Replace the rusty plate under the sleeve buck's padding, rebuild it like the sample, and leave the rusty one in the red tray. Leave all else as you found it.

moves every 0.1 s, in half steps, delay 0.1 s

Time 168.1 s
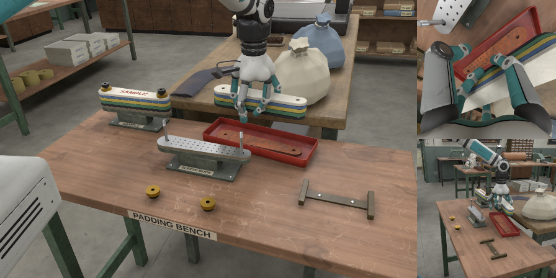C532 R523603449500600500552500586105t500445647i525491651m537552649r463551649l489494648e467494377

R490476493
R484480491500498500500
R482486487
R480490486500498500500
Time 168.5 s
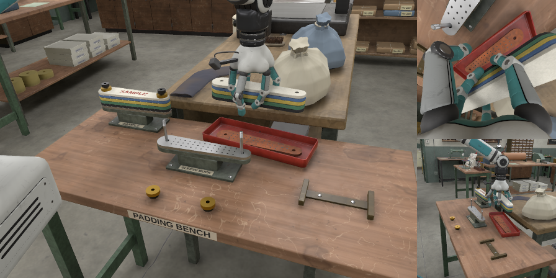C532 R521597448499600499551501586105t500445647i525491651m537552649r463551649l489494648e466489375

R478496486500498500500
R478496486
R479498484500498500500
R480496486
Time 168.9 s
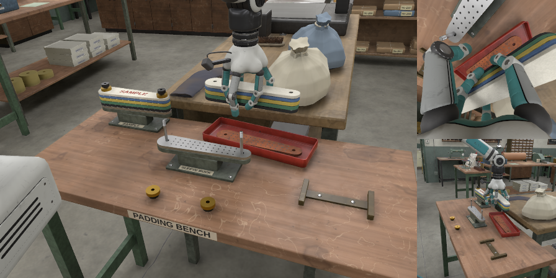C532 R517596445499600499550501587105t500445647i525491651m537552649r463551649l489494648e464485374

R480498486500498500500
R480496486
R478498486500498500500
R478498486500496500500
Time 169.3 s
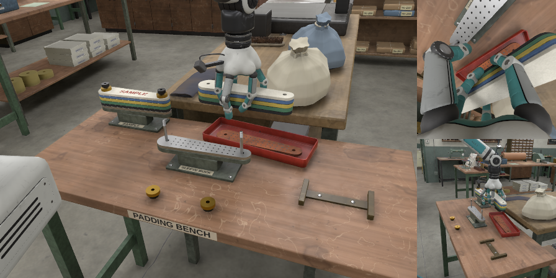C532 R513596442499600499549501587105t500445647i525491651m537552649r463551649l489494648e462481372

R478496486
R480496486502498501500
R480496486
R479498484500498500500
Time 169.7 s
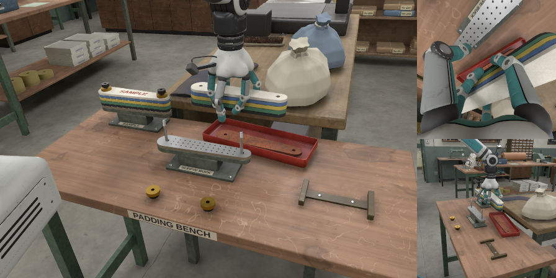C532 R508596440499600499547501588105t500445647i525491651m537552649r463551649l489494648e459477371

R478498486
R480498486500498500500
R481498485500498500500
R480496486500498500500
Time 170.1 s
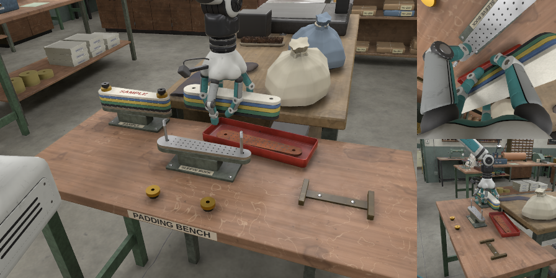C532 R504596437499600499546501589105t500445647i525491651m537552649r463551649l489494648e457474369

R478496486500498500500
R478498486500498500500
R480498486500498500500
R480498486500498500500
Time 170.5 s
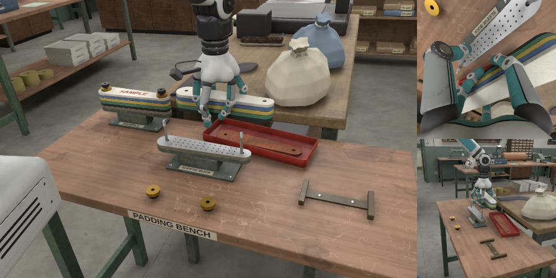C532 R500596434499600499544501590105t500445647i525491651m537552649r463551649l489494648e455471368

R481498485500498500500
R479498484500498500500
R480496486502498501500
R480498486502498501500
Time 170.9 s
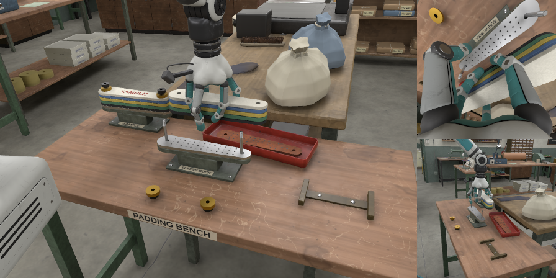C532 R495596431499600499543501590105t500445647i525491651m537552649r463551649l489494648e453468366

R480498486500498500500
R480498486500496500500
R478498486
R479498484500498500500
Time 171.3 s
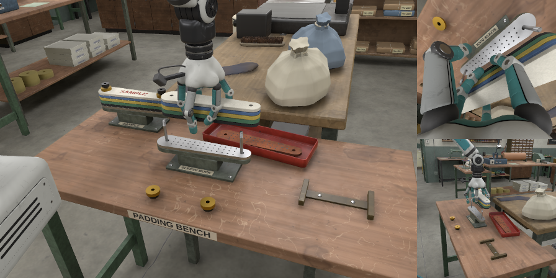C532 R492596429499600499542501591105t500445647i525491651m537552649r463551649l489494648e451466365

R480498486
R482502487500498500500
R489504491
R494504493
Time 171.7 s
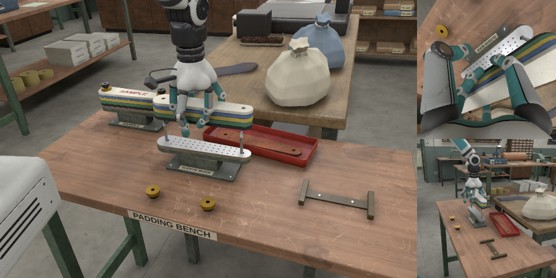C532 R487597426499600499540501592105t500445647i525491651m537552649r463551649l489494648e449464364

R497502497
hold
hold
hold
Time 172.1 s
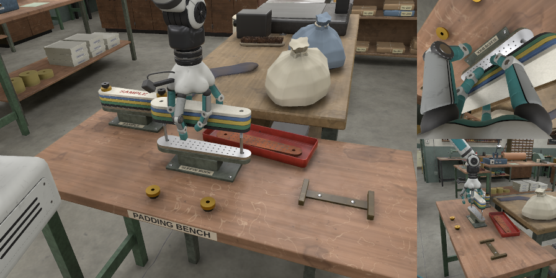C532 R486598426499600499540501592105t500445647i525491651m537552649r463551649l489494648e449464364

R501498498
R501500498
R501504498
R501508498
R501508498
R501508498
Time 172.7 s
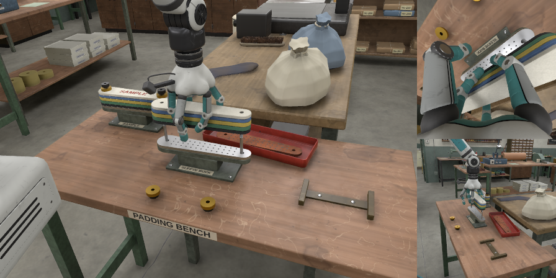C532 R486599426499600499540501592105t500445647i525491651m537552649r463551649l489494648e449465364

hold
R499502497
hold
hold
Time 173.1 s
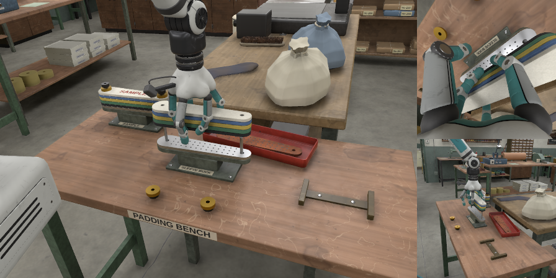C532 R486601426499600499540501592105t500445647i525491651m537552649r463551649l489494648e450465365

hold
R498500499
hold
R499502497
R500502496
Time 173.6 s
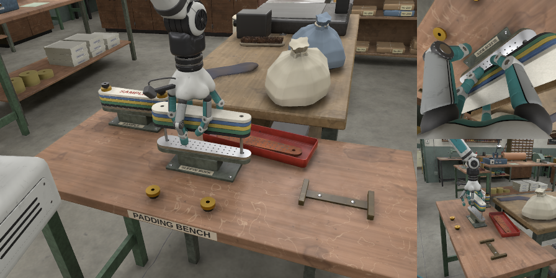C532 R486601426499600499540501592105t500445647i525491651m537552649r463551649l489494648e450466365

R501502494
R503502497
R503502499
R502502501
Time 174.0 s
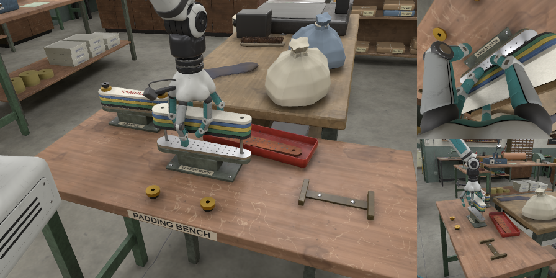C532 R486602425499600499540501592105t500445647i525491651m537552649r463551649l489494648e450466366

R499502502
R497502501
R496502500
R496502498
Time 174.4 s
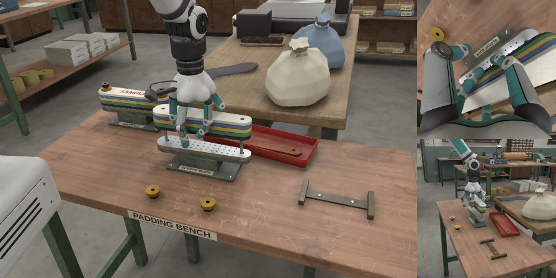C532 R486603426499600499540501592105t500445647i525491651m537552649r463551649l489494648e450467366

R498502495
R499502493
R501504494
R503504497
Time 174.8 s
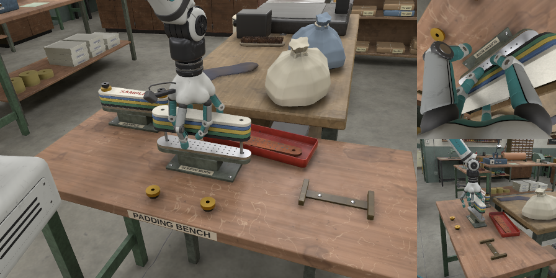C532 R486604426499600499540501592105t500445647i525491651m537552649r463551649l489494648e450467366

R504502500
R502502501
R499502502
R497502501
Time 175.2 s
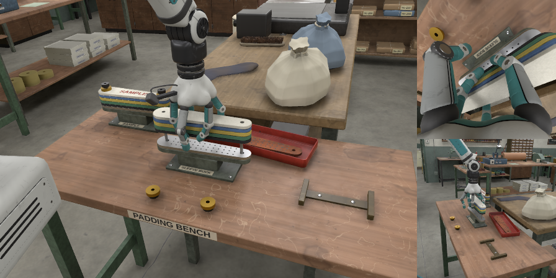C532 R486605426499600499540501592105t500445647i525491651m537552649r463551649l489494648e451468367

R496502498
hold
R498502495
hold
